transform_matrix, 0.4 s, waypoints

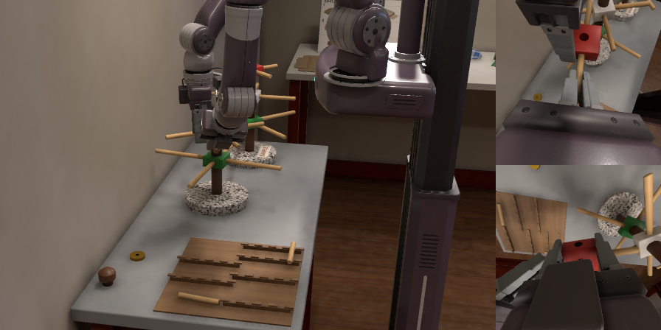R 412 147 259, 0 -1 -100, 33 -94 1, 57. L 363 212 261, 35 -66 -66, -93 -34 -15, 11. Base. Camera 70 1538 763, 15 -91 -38, -99 -17 1
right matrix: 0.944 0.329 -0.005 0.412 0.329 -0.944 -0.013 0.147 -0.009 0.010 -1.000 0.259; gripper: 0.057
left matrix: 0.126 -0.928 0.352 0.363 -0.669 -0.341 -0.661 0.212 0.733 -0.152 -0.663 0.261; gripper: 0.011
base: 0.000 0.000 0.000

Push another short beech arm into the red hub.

right matrix: 0.947 0.321 -0.005 0.412 0.321 -0.947 -0.002 0.150 -0.006 0.000 -1.000 0.261; gripper: 0.047
left matrix: 0.124 -0.927 0.353 0.364 -0.664 -0.342 -0.665 0.204 0.738 -0.152 -0.658 0.261; gripper: 0.000
